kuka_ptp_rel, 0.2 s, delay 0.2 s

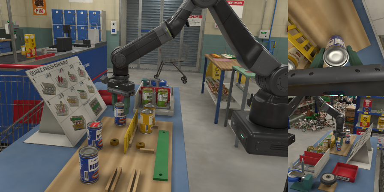R joints -8 55 67 0 58 -53, 669 19 78, 0 0 -100, 88 -48 0, 53. Torso joints 503. Base. Camera 487 913 419, 9 -95 -29, -99 -11 4

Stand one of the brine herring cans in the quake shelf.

PTP_REL {A1 3.34, A2 -3.56, A3 0.99, A4 0.02, A5 2.57, A6 -3.36}
GRIP(42.5)
